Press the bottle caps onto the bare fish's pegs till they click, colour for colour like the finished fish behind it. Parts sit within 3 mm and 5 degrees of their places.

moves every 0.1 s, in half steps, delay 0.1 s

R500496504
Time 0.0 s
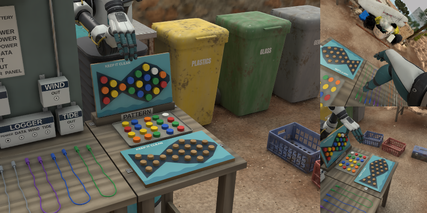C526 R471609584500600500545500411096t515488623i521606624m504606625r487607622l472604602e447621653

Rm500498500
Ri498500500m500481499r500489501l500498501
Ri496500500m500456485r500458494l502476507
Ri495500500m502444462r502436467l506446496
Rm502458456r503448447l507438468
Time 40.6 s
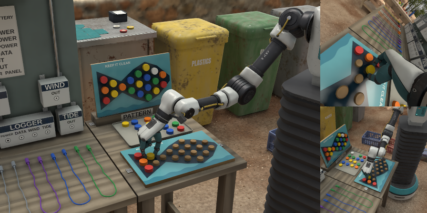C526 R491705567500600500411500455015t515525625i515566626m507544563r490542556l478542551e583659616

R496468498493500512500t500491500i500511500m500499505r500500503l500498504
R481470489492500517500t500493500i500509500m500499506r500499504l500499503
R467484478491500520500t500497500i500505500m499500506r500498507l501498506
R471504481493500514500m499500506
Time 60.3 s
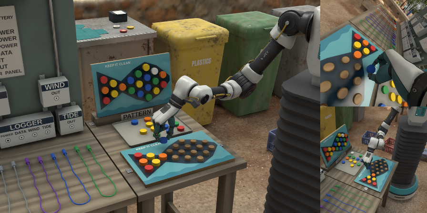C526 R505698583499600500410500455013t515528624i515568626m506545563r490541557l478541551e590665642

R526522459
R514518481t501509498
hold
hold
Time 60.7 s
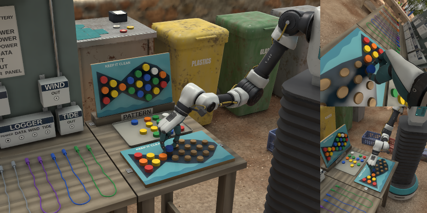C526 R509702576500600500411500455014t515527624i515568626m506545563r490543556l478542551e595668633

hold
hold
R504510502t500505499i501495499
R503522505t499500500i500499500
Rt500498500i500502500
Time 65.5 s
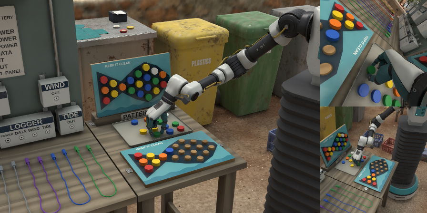C526 R497708614500600500411500455016t515524625i515568626m506544574r490540566l479539560e587653668

R502492499t501508498i501490497m500500499r500500499l500500499
R503478498t502516496i503484495m500500497r500500497l501500497
R505462492t502522494i503480493
R510456475i503481494m500500497r500500497
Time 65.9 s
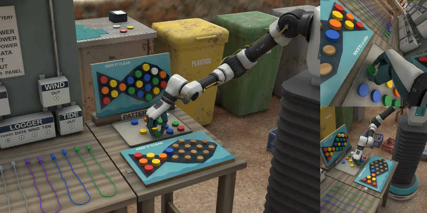C526 R497707614500600500411500455015t515525624i515565625m506544573r490540565l479539559e587652669

R517460453m500500497r500500497l501500497
R529468424m500500497
R538474407m500500497r500500497
R540482396i503480493m500500497r500500497l500500498
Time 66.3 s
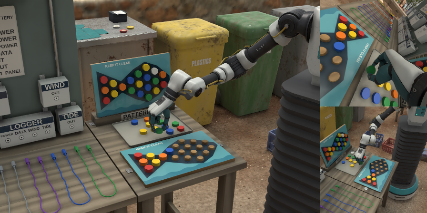C526 R500700606499600500411500455014t515526624i515565625m507544569r490540561l479539555e586654665

R538490397
R540496396m500500497r500501497l500501498
R539498399
R538500404
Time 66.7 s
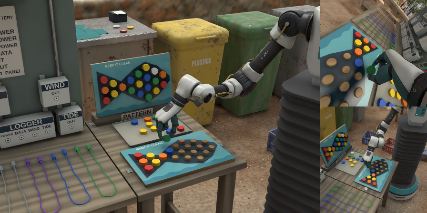C526 R508698585500600500411500455014t515526624i515565625m507544566r491540558l479540553e592666644

R535506413m500501498r499501499l500501499
R527516435
R518522458
R509518480t501520494r500502499l500501499
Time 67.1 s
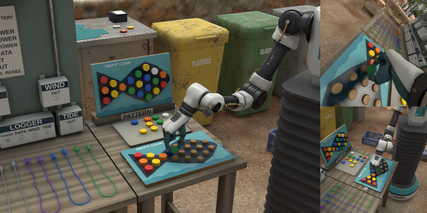C526 R514700568500600500411500455014t515526624i515565625m507545563r490542556l479541551e599670625

hold
R503498501
hold
hold
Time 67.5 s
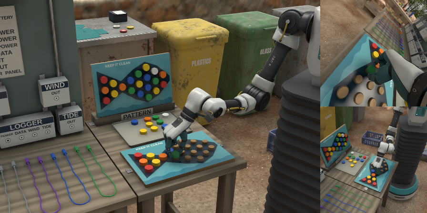C526 R515702565500600500411500455014t515526624i515565625m507545563r490543556l478542551e600670622

hold
R502510499t501515496i503485495
R500520500t500505499i501495499
Rt500499500i500501500
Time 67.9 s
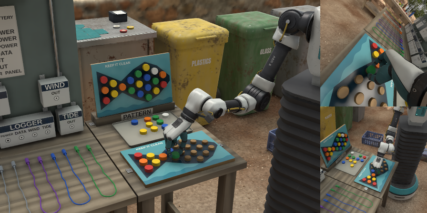C526 R515704565500600500411500455014t515526624i515565625m507545563r490543556l478542551e600670622

R502496499t500497500i499503500
R502478499499500506500t500495500i500505500
R496466498495498510500t500491500i500511500m500499505r500498504l500498504
R477472491489498516500t500493500i500509500m500499506l500499503
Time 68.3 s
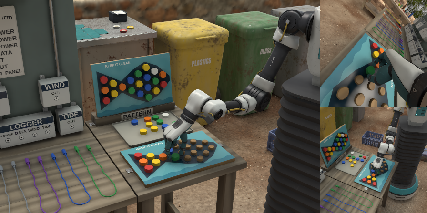C526 R514703565498600500411498455021t515521624i515569625m507545563r490543556l478542551e601670622

R461486484489498519500t500497500i500505500m500500506r500498507l501498506
R470508486493500514500m500500506r500500504l500499503
R487520491m500499505r500500502
R501530497r500500502l500500502
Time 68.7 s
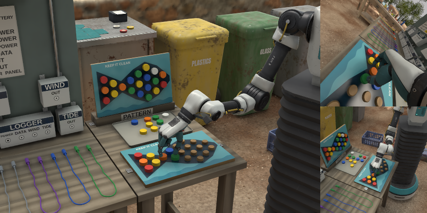C526 R508701563487599494412486455031t515515624i515577625m507544571r490541562l478539556e600670623

R503538501t501504500m499500502
R503540501r500500502
Rt502505501r500500502l501500502
Rt502505501
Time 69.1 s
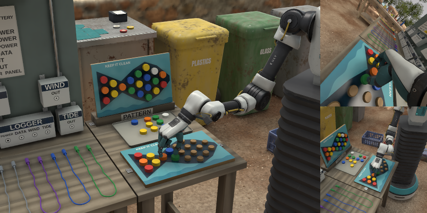C526 R508701562487599493412486455030t514515623i515577626m506544574r490541564l478539558e599670622

hold
Rt503507501r500499501
R504520502
R504490502t503508501
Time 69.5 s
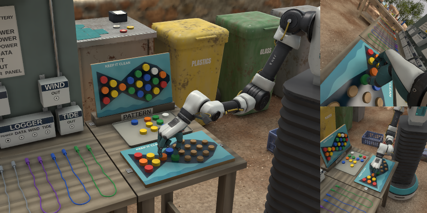C526 R508701562488599494412487454031t514514624i515577626m506544574r490540566l479539559e599669621

R500474514499508503500t503507501
R496470534497520502500t502504501
R496484567499530498500t499498500
R492492595499534498500t499496499
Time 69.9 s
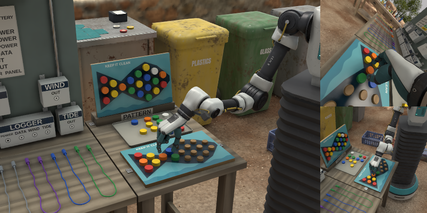C526 R507698567489599494408487462023t517522625i515577626m506544574r490540566l479539559e599670624

R487494613500536496500
R483496618500536496500
R482496616500534496500t499499500
R485498617501534494500
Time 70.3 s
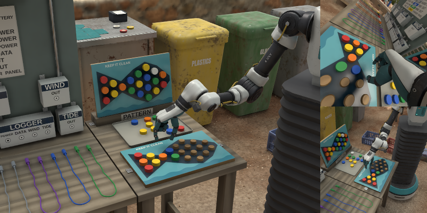C526 R504698589490599497402490486027t516518624i515577626m506544574r490540566l479539559e597669640

R485496614501534494500
R485496614501536494500
R485496614500534496500
R484496615500534496500
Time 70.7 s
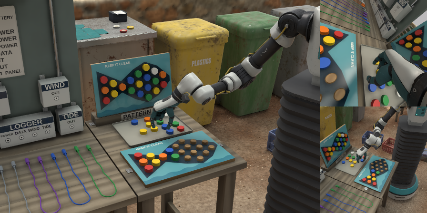C526 R501698613493600498401494510027t515517624i515577626m506544574r490540566l479539559e592661660

R482498616501534494500
R484498615501536494500
R484500612501536494500
R486504604501534497500
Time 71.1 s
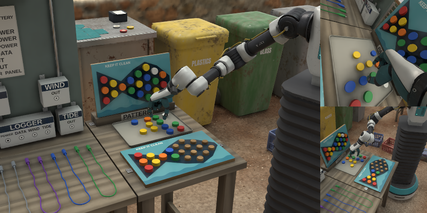C526 R498698636497600499406497533027t515517624i515577626m506544574r490540566l479539559e587646678

R489512586501532497500
R492520562500530496500
R496520534500522496500
R499510513
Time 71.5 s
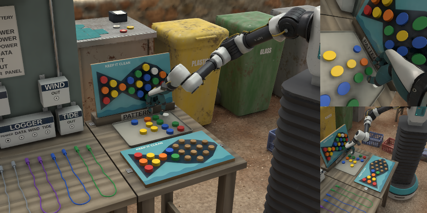C526 R496701652499600499415500552027t515517624i515577626m506544574r490540566l479539559e584636684

hold
hold
hold
R503512498503500501500t500505500i500495500
R503526498
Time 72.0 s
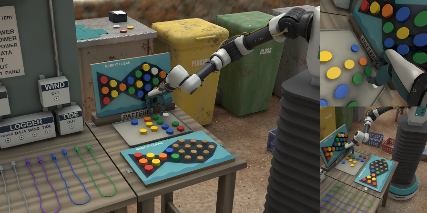C526 R495702653500600499416500554027t515517624i515577626m506544574r490540566l479539559e585638683

R504530495t500505500i500495500
R502520496t500504500i500495500
R501510497t500504500i500494500
R502504499t500504500i500494500
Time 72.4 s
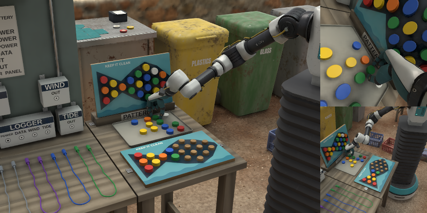C526 R496708653500600501416499554020t515523624i515571626m506544574r490540566l479539559e587644679

R502498499t500504500i500494500
R502492499t500503499i500495499
R502478496t501511497i501488496m500500498r500500498l500500498
R505462492t502518495i503482494m501500497r500500497
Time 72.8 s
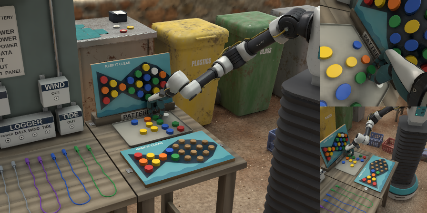C526 R496708653500600501416499554016t515525625i515568626m506544574r490540566l479539559e587645679

R508456476t502520494i503481494l501500497
R514460455t501518495i502484495m500500497r500500497
R523468428t501511498i501490498m500500497r500500497l501500498
R530474409t500508498i500492498m500500497r500500497l500500498
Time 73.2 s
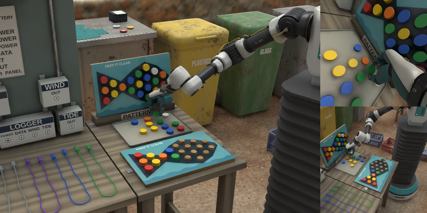C526 R497701648499600501416499554013t515526624i516566625m507544571r490540563l479539557e585642680

R532482398i501492498m500500497r500500497l500500498
R532490398t500510498i501490497m500500497r500500497l500500498
R532496398t501510498m500500497l500501498
R532498398t501509498i501492498m500500497r500501498l500501498
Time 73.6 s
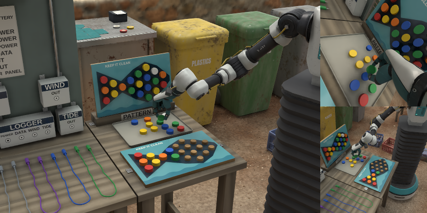C526 R503698630499600501416499554014t515526624i515566625m507544567r491540560l479540554e589656666

R532500398m500500497l500501498
R532498398m500501498r499501498
R532498401r499501499l500501499
R532498401
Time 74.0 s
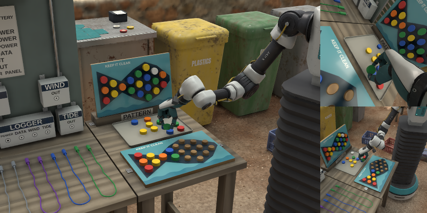C526 R509698610500600501416499554014t515526624i515566625m507544563r490541557l479541552e594667643

R530502407
R530506417r500502499
R524516437
R516522459
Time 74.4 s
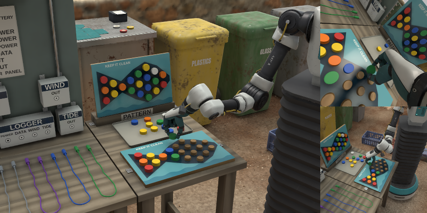C526 R514699591500600501416499554015t515526624i515566625m507545563r490542557l478541551e600670622

R507516481
hold
hold
hold
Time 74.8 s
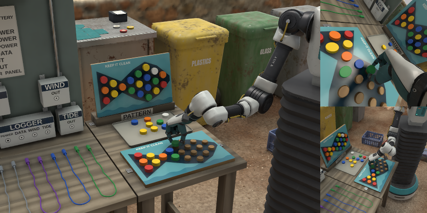C526 R516702586500600501416499554015t515526624i515566625m507545563r490543556l478542551e602670617

hold
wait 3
R505510504t500505499i501496499
R506522506t500499500i500499500
Rt500498500i500502500
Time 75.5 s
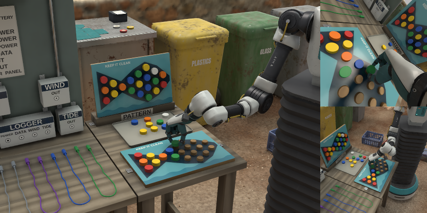C526 R516703586500600501416499554015t515526624i515567625m507545563r490543556l478542551e602670618

R503498501t500496500i500504500
R500476500503500505500t500492500i500509500m500499503r500499502l500499502
R497466502506500510500t500494500i500508500m500500506r500498504l500499504
R481472515510500515500m500500506r500499503l500499503
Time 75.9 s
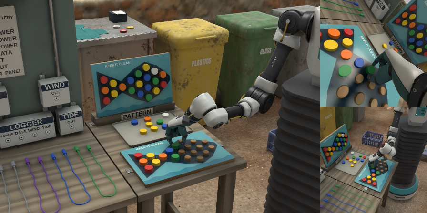C526 R516704587499600501416498554021t515521624i515571625m507545564r490543556l478541552e603671618

R467486526511500517500m500500506r500499506l501499505
R472506523509500513500m500499505
R488522510m500499504r500499505l501499504
R501528502r500500502l500500502
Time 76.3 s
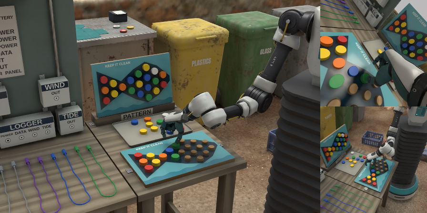C526 R511701591489599508417486554028t514517624i515576625m507544571r490541563l479540557e602670619

R504538502r500500502
R502538503t502501501m500500501l500500501
R502538503
Rt503501502
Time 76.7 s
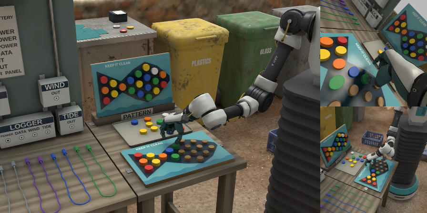C526 R511701590488599506417486554028t513517623i515576625m507543574r490541566l478539559e601670620

R502536503504502500500
Rt504501502
hold
R502520503t505500501
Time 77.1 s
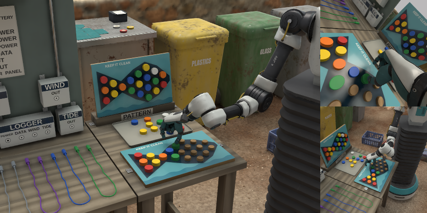C526 R511701590489599505417487554027t513517624i515576625m507543574r490541566l479539560e601670620

R502490503
R491474513t505500501
R474472526500500500500
R460482545498500497500t498500499
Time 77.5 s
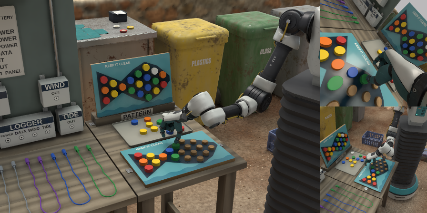C526 R510700591490599507417487554027t517517625i515576625m507543574r490541566l479539560e601670620

R444490565497500495500
R432494575496500493500
R425494579496500493500
R427498575496500493500
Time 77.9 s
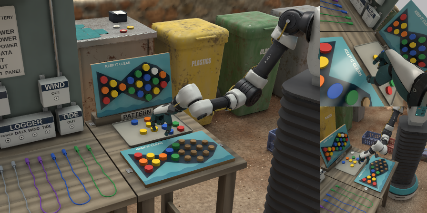C526 R499698603493600505416492554027t516518624i515576625m507543574r490541566l479539560e591666630

R431504570496500493500
R445512559496500493500
R462520541495500496500
R482520524
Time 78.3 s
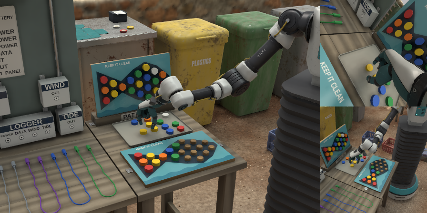C526 R485700617499600501416498554027t515518624i515576625m507543574r490541566l479539560e580659638

R494510509500500500500
hold
hold
R503496501
